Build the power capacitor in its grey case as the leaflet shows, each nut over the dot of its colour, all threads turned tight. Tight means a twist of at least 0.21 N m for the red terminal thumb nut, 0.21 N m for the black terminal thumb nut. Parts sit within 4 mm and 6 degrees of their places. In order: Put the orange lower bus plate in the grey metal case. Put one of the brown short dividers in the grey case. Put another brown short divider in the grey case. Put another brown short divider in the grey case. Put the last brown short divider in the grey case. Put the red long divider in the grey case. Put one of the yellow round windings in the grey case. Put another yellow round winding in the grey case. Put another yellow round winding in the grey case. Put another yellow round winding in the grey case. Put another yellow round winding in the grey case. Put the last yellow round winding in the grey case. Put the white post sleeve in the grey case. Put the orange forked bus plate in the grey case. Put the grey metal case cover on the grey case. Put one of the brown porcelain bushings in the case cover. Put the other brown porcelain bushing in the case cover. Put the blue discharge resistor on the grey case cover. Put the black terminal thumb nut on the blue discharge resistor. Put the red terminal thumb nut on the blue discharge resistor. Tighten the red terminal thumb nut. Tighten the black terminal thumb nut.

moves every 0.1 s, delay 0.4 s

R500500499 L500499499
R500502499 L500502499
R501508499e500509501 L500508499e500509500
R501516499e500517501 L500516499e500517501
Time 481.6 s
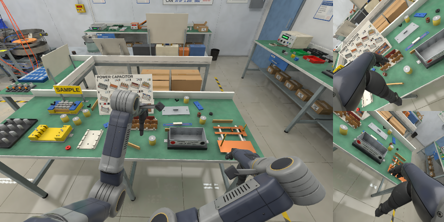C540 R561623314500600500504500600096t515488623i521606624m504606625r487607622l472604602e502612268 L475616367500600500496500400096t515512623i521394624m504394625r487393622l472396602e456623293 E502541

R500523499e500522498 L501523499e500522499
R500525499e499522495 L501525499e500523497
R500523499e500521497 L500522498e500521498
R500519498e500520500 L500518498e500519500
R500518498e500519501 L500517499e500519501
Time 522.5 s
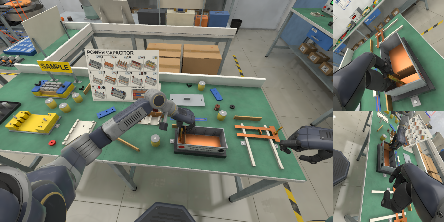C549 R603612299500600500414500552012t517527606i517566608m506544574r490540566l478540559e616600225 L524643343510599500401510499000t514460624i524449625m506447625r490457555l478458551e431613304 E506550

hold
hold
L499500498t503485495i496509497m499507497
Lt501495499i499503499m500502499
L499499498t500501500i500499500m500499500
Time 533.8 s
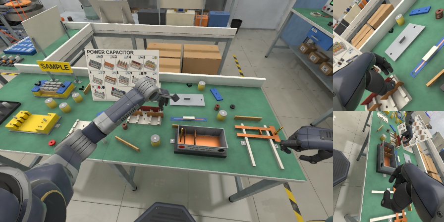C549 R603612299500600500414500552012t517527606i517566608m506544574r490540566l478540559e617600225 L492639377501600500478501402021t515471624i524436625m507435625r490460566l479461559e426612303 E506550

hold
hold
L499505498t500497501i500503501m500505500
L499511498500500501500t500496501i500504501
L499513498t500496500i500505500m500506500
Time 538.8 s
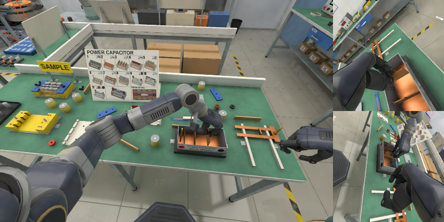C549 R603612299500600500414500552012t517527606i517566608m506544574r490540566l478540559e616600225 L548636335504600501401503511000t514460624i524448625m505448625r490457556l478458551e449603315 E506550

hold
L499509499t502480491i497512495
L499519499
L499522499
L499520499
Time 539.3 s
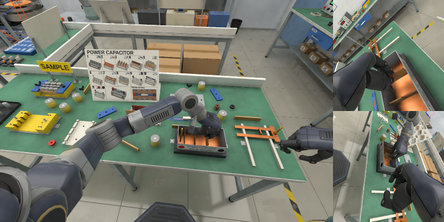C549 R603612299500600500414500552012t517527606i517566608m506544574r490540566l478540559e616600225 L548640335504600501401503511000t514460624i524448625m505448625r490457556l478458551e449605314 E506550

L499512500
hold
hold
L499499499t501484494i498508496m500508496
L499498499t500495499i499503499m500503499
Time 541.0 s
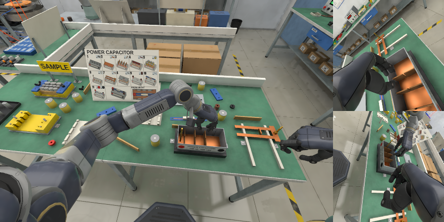C549 R603612299500600500414500552012t517527606i517566608m506544574r490540566l478540559e616600225 L539633344503600501400503493020t515471624i524436625m505436625r490459561l478460555e441603315 E506550

L453503534500475500500r500500502
L449503529500475501500
L446503523500475501500r500501501
L444503518500475501500r500501501
L442503512500475501500e479508483
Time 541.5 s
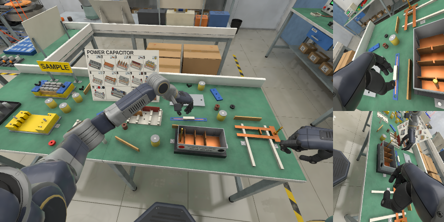C549 R603612299500600500414500551012t517527606i517566608m506544574r490540566l478540559e616600225 L517635368502600501414502448021t515471624i524435625m506435625r490459564l478461559e430605311 E506550

L441503507500475501500e479508481
L441503503499476501500e482509479
L442503502499477501500e485509479
L444507501499477501500e488509480
L450510501500479501500e492509482
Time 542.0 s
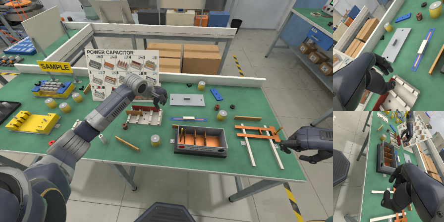C549 R603612299500600500414500552012t517527606i517566608m506544574r490540566l478540559e616600225 L486637379500600501449501414021t515471624i524435625m506435625r490460566l478461559e419610301 E506550

L468516501500487501500e497508486
L486519500
L496513499
hold
L500500499
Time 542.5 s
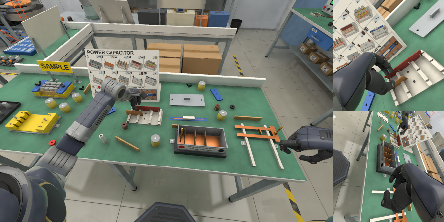C549 R603612299500600500414500552012t517527606i517566608m506544574r490540566l478540559e617600225 L457641380500600500488500401021t515471624i524435625m506435625r490460566l478461559e413615291 E506550

hold
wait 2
L499505499500500499500t500495500i500504500m500505500
L499510499
L499512499i500505500m500505500
L500511499t500496500i500505500m500505500
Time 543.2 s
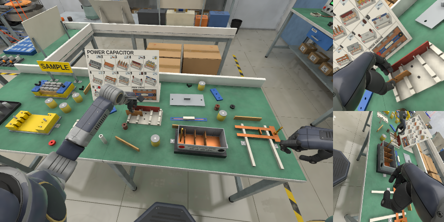C549 R603612299500600500414500552012t517527606i517566608m506544574r490540566l478540559e617600225 L456646380499600500489500401021t515471624i524435625m506435625r490460566l478461559e414616289 E506550

L500507499t500496500i500505500m500505500
Lt500496500i500505500m500505500
Lt500496500i500505500m500505500
Lt500496500i500505500m500505500
Lt500497500i500505500
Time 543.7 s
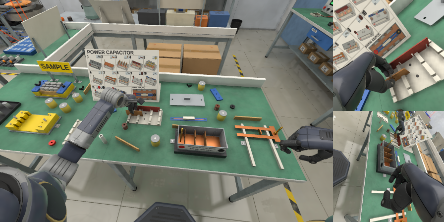C549 R603612299500600500414500552012t517527606i517566608m506544574r490540566l478540559e617600225 L456651380500600500489500401008t515465624i524441625m506442626r490460566l478461559e415618287 E506550

Lt501492497i499503498m500503497r500500499
Lt502484494i498506497m499506496r500500497l501499498
Lt503478490i497508495m499509494
Lt502480491r500500497l501499497
Li498510496m499510495r500500497
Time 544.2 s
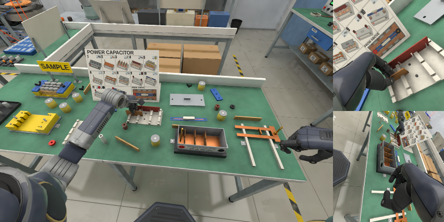C549 R603612299500600500414500552012t517527606i517566608m506544574r490540566l478540559e617600225 L456651380500600500489500401000t515462625i524447626m506447626r490460566l478461559e415618287 E506550

L499497499t502481492r500500497l500500498
L499485499r500500497l500500498
L501470499
L509458495500502499500r500499497l500499498e493485516
L520453490500506499500
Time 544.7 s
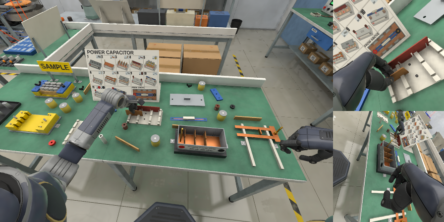C549 R603612299500600500414500552012t517527606i517566608m506544574r490540566l478540559e617600225 L456651380500600500489500401000t515460623i524447625m506447625r490460562l479460556e415618287 E506550

L535464483500515500500r500499498l500499498
L548480478500523500500
L554490475500526499500r499499498l500499498e507495511
L555494474500525499500e509495512
L555496475501524499500e513496514
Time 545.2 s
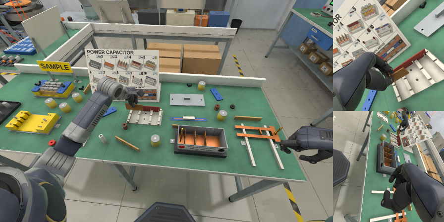C549 R603612299500600500414500552012t517527606i517566608m506544574r490540566l478540559e617600225 L462632377501600501482501402000t515460624i524447625m506447625r490459558l479459553e413612294 E506550

L556497475500524499500r500498499e516496516
L555496474500524499500e518494517
L555496474500524499500e521493518
L555496475500524499500e524492519
L555496475501524498500e527490520
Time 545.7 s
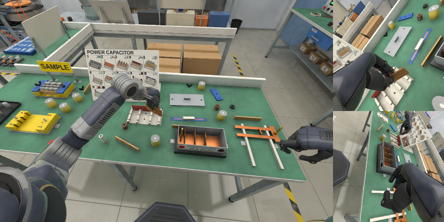C549 R603612299500600500414500552012t517527606i517566608m506544574r490540566l478540559e617600225 L489628365501600501443501418000t515460624i524447625m506447625r490458556l478458551e417610300 E506550

L554496474501524498500
L554496474500524499500
L555496475500524499500
L554497475501524499500
L552499475501525498500e543485510
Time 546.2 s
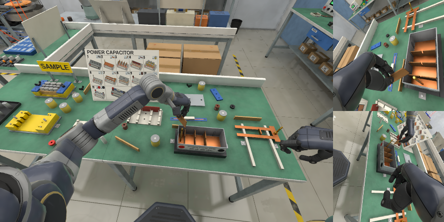C549 R603612299500600500414500552012t517527606i517566608m506544574r490540566l478540559e616600225 L523626350503600500410502456000t515460624i524447625m506447625r490457556l478458551e433604312 E506550

L548502477500523498500e542486506
L531511485500514499500
L513519493
L502514498
hold
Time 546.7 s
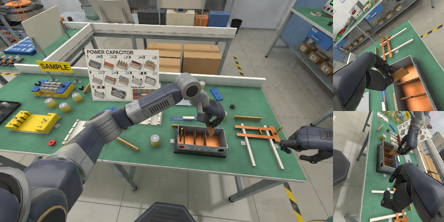C549 R603612299500600500414500552012t517527606i517566608m506544574r490540566l478540559e616600225 L553625336503600499400503502000t515460624i524447625m506447625r490457556l478458551e457596319 E506550

hold
hold
L498501499501500498500
L498503500501500497500
L498506500500500498500
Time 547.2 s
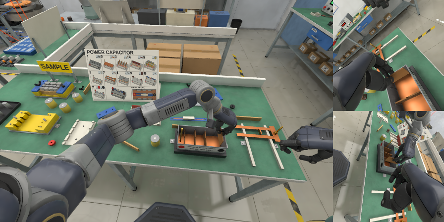C549 R603612299500600500414500552012t517527606i517566608m506544574r490540566l478540559e616600225 L560631333504600499401504510000t515460624i524447625m506447625r490457556l478458551e460598318 E506550

L498509499
L499511499
L499512499i497511495
L499512499
L499511499
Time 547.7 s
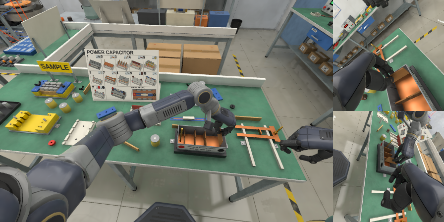C549 R603612299500600500414500552012t517527606i517566608m506544574r490540566l478540559e616600225 L560633334507600499401507510000t515460624i524447625m506447625r490457556l478458551e458601316 E506550

L499507499
hold
hold
hold
L499507499
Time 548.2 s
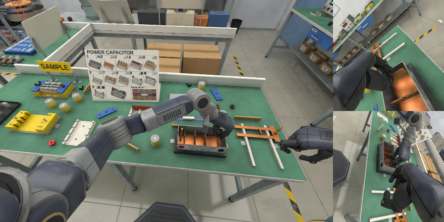C549 R603612299500600500414500552012t517527606i517566608m506544574r490540566l478540559e616600225 L560640334507600499401507510000t515460624i524448625m506447625r490457556l478458551e458603315 E506550

L498514499500500499500
L498514499500501494500
L497510500499500488500
L496508499498500485500e484520485
L496508499499500484500
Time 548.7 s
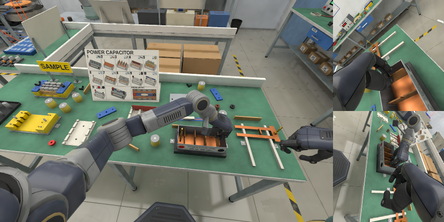C549 R603612299500600500414500552012t517527606i517566608m506544574r490540566l478540559e616600225 L560643334507600499401507510000t515460624i524448625m506447625r490457556l478458551e458605314 E506550

L496509499499500484500
L497509499499500485500
L498506499499500491500
hold
hold
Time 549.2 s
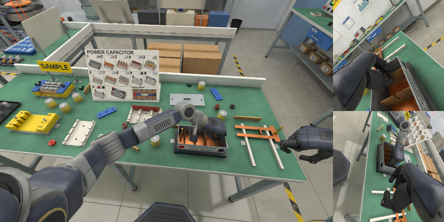C549 R603612299500600500414500552012t517527606i517566608m506544574r490540566l478540559e616600225 L559648334533594497406533510000t515460624i524447625m506447625r490457556l478458551e450616304 E506550

L499499500t502486495i497509497m500508496
L499498500t500495499i499503499m500503499
Lt500501500i500499500m500499500
L499495499t500502500i501498500m499498500
L499483499t500503499i500497499m499497499
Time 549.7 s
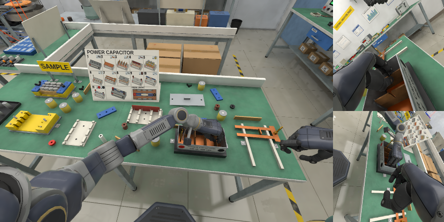C549 R603612299500600500414500552012t517527606i517566608m506544574r490540566l478540559e616600225 L559650334540591496409540510000t515459624i524447625m506447626r490457556l478458551e449619301 E506550

L498470500500499500500t500504499i500496499m500496499
L490462505499495501500t500510500i500491500m500491500r500502504l501502502
L479463511498490502500t500508501l500501503e483491508
L464478520497483504500r500502507l501502506
L452495528496476506500i499498500r500500504
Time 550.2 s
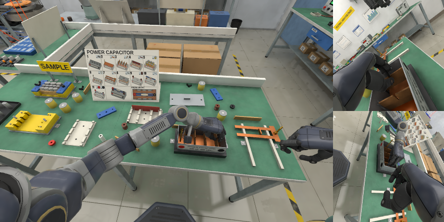C549 R603612299500600500414500552012t517527606i517566608m506544574r490540566l478540559e616600225 L559643334540591496409540509005t515463623i524443625m506443625r490457556l478458551e449617303 E506550

L447503531495473506500r500500503l500501502
L447503531495473506500r500500502l500500502
L448503532494473506500r500500502
L448503532494473507500r500500502e485501492
L447503532495473507500r500500502l500500502e487499496
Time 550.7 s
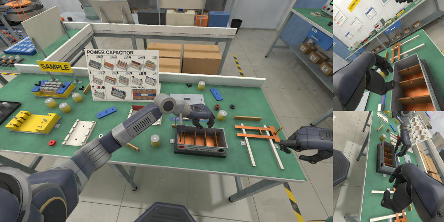C549 R603612299500600500414500552012t517527606i517566608m506544574r490540566l478540559e616600225 L538634347533594504409533474021t515471624i524435625m506435626r490459563l479461557e436618300 E506550

L447504532495473507500
L447504532495473507500r500501501
L447503533495473507500
L447503533495474507500l501500500
L448504533495474507500e495489512
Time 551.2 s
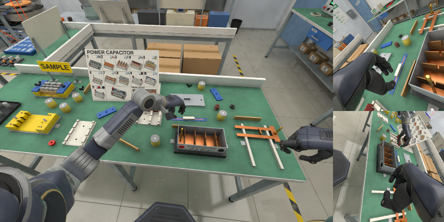C549 R603612299500600500414500552012t517527606i517566608m506544574r490540566l478540559e616600225 L509636365519598507432518429021t515471624i523435625m506435626r490459565l478461559e428620295 E506550

L449506532495473507500e496487514
L453509529496474507500e500488513
L469516518498484504500e502496506
L487521507499495502500e501503498
L496515501500499501500
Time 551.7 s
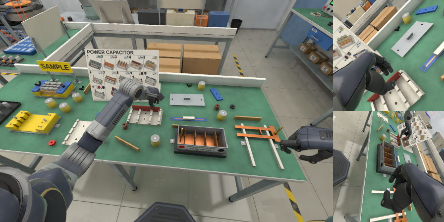C549 R603612299500600500414500552012t517527606i517566608m506544574r490540566l478540559e616600225 L480638383504600502475503403021t515471624i523435625m506435626r490460566l479461560e426616299 E506550

hold
hold
hold
hold
L499505499t500496500i500504500m501505499
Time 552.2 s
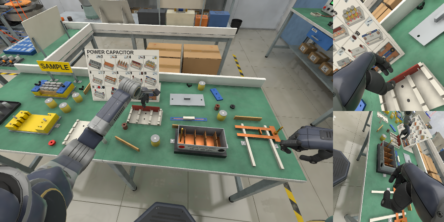C549 R603612299500600500414500552012t517527606i517566608m506544574r490540566l478540559e617600225 L471645388499600500490500401021t515471624i523435625m506435626r490460566l479461560e426615299 E506550

L499511498500500499500t500495500m501506499
L499513498i500505500
L499512498t500496500i500505500m500505500
L499507499t500496500i500505500m500504500
Lt500496500i500505500m500504500
Lt500496500i500505500m500505500
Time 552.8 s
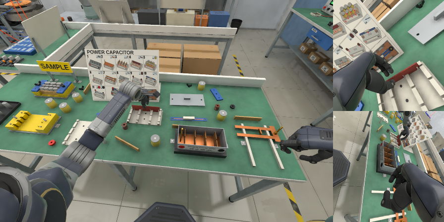C549 R603612299500600500414500552012t517527606i517566608m506544574r490540566l478540559e617600225 L471649388500600500490500401012t515467624i523439625m507441625r490460566l479461560e427617298 E506550

Lt500496500i500505500m500505500
Lt500496500i500505500
Lt500495498i500502499m499501499
Lt501487495i499505497m499504497r500500498l500500498
Lt502479491i498508496m499508495r500500497
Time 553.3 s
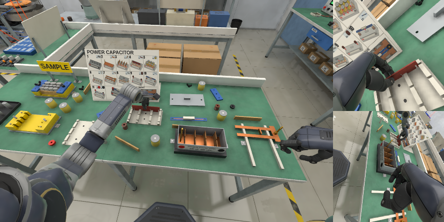C549 R603612299500600500414500552012t517527606i517566608m506544574r490540566l478540559e617600225 L471651388500600500490500401001t515463625i524446626m507447625r490460566l479461560e427617297 E506550

Li497509496m499509495l501500497
Li497510496m499510495r500500497
L500497499r500500497l501500498
L500486499t503481492l500500498
L502473498r500500497l500500498
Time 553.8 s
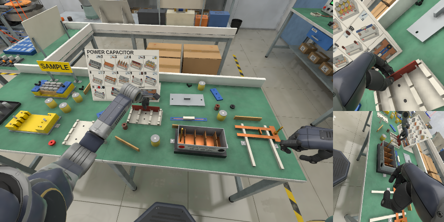C549 R603612299500600500414500552012t517527606i517566608m506544574r490540566l478540559e617600225 L471651388500600500490500401000t515460624i524447625m506447625r490460563l479461558e427617297 E506550

L516467496
L533467493r500499497l500499498
L546474492501500500500e517486521
L554481490e522487520
L556485487501501500500r500499498l500499498e528488519
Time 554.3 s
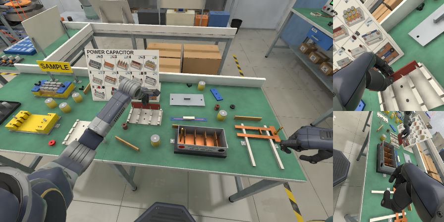C549 R603612299500600500414500552012t517527606i517566608m506544574r490540566l478540559e617600225 L475642388500600500490500401000t515460624i523447625m506447625r490460560l479461554e428615300 E506550

L555485485e531489516
L553484480501500500500e531490513
L550484473r499499499l500499499e530491510
L545484465501500499500e527494506
L540483460502500499500e525495503
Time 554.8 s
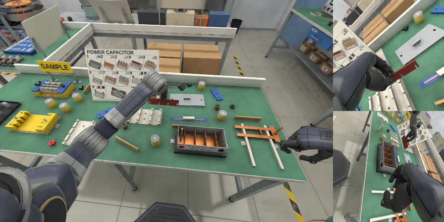C549 R603612299500600500414500552012t517527606i517566608m506544574r490540566l478540559e616600225 L503631382500600502489502401000t515460624i523447625m506447625r490459557l478459552e440608311 E506550

L534484454
L529485451501500500500
L526487448
L524491448501500500500
L521508455
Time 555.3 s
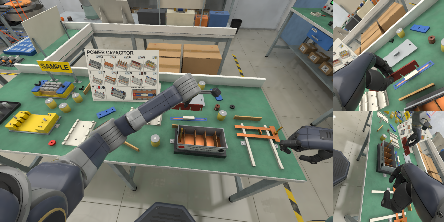C549 R603612299500600500414500552012t517527606i517566608m506544574r490540566l478540559e616600225 L528622362501600504490504401000t515460624i523447625m506447625r490458556l478458551e455605313 E506550

L516525464e510511489
L508530479
L502526493
L499515498
hold
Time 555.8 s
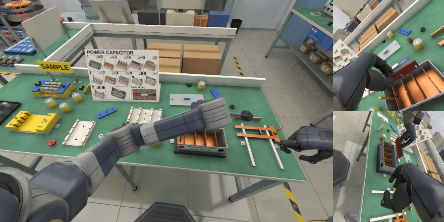C549 R603612299500600500414500552012t517527606i517566608m506544574r490540566l478540559e616600225 L540624337501600506490506401000t515460624i523447625m506447625r490458556l478458551e466608309 E506550

L499499499
hold
L499500499
L499505500500501500500
L499510500500502499500
L499512500
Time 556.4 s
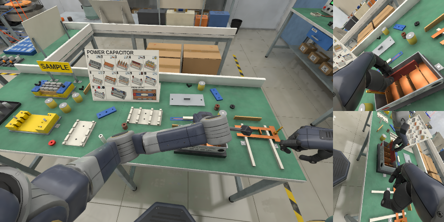C549 R603612299500600500414500551012t517527606i517566608m506544574r490540566l478540559e616600225 L541631336501600506490506401000t515460624i523447625m506447625r490458556l478458551e465611307 E506550

L498512499
L499511499
L499511499
L499512499
L499511499t502481493r500499500
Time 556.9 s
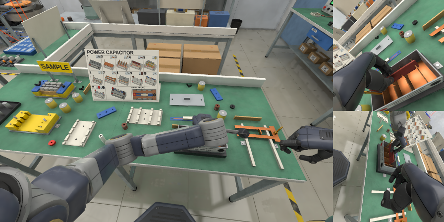C549 R603612299500600500414500552012t517527606i517566608m506544574r490540566l478540559e616600225 L541637336502600505488506401000t515460624i523447625m506447625r490458556l478458551e463614305 E506550

L499507499
hold
hold
hold
L499501499
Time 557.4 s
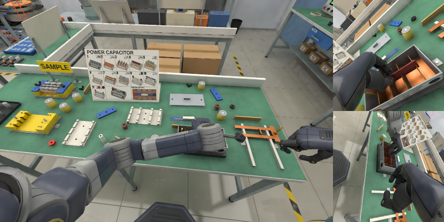C549 R603612299500600500414500552012t517527606i517566608m506544574r490540566l478540559e616600225 L541643336502600505488506401000t515460624i523447625m506447625r490457556l478458551e461616303 E506550

L499502499500499501500
L499504499
L499505499e499499501
L499508499
L499509500
L499510499
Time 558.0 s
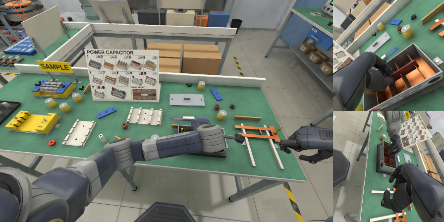C549 R603612299500600500414500552012t517527606i517566608m506544574r490540566l478540559e616600225 L541644336501600505489505401000t515460624i523447625m506447625r490457556l478458551e462616303 E506550

L499510499
L499506499
hold
hold
Lt501486495i498508497m500508496
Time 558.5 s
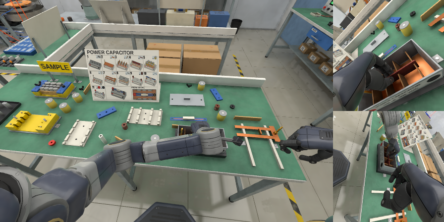C549 R603612299500600500414500552012t517527606i517566608m506544574r490540566l478540559e616600225 L541649336501600505489505401000t515460624i523447625m506447625r490457556l478458551e461617302 E506550

L499498499t500495499i499503499m500503499
L499497499t500501500i500499500m500499500
L499495499t500502500i500498500m500498500
L499485499t500503500i500497500m500496500
L498472499500501500500t500504500i500496500m500496500
L491461499500503500500t500511500i500488500m499488500r500500503l501502502e499488513
L481455500500507500500t500519500i500481500m500481500r500501504l500501503
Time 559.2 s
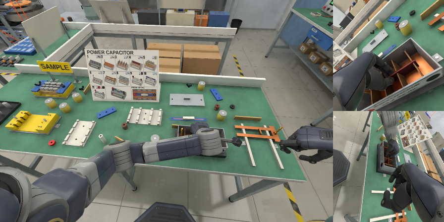C549 R603612299500600500414500552012t517527606i517566608m506544574r490540566l478540559e616600225 L541649336501600505489505401001t515462625i523446626m506446625r490457556l478458551e461617302 E506550

L464464501499514501500t500525500i500477500m500476500r500502507l501502506
L450476501498520501500i500480500m500481500r500501504l500501503
L443482501498523501500r500499504l501502503e444509489
L442484501498524501500m500495500r500500502l501501503e445506484
L443488501498526501500r500500502e448506477
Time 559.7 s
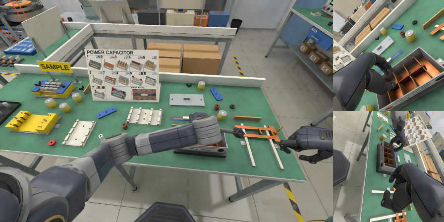C549 R603612299500600500414500552012t517527606i517566608m506544574r490540566l478540559e616600225 L532630336501600505477505403039t515480625i523427626m506426625r490458560l478459554e454614306 E506550

L444494500498527501500l500500502e453506472
L449507500499524501500r500501501
L456521501499519501500r500501501l500500501
L469536501499511501500
L481546500r500500501
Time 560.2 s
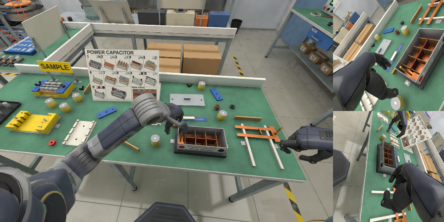C549 R603612299500600500414500552012t517527606i517566608m506544574r490540566l478540559e616600225 L502623337501600501435502424062t514491625i523415626m506415625r490459564l479461559e426619295 E506550

L491542499r500500501
L496531499
L498516500
L499505500
hold
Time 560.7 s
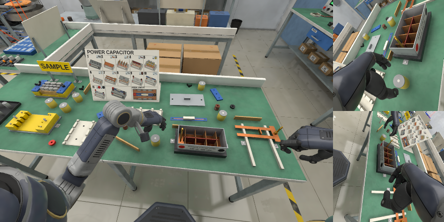C549 R603612299500600500414500552012t517527606i517566608m506544574r490540566l478540559e617600225 L488641337501600500422501437062t515491625i523415626m506414625r490459566l479461560e422628272 E506550

hold
L499504498t500496500i500504500m500504500e498499498
L500509498m500505500e500501495
L499511499t500496500i500504500m500505500e504503493
L499511499t500496500i500505500m500505500
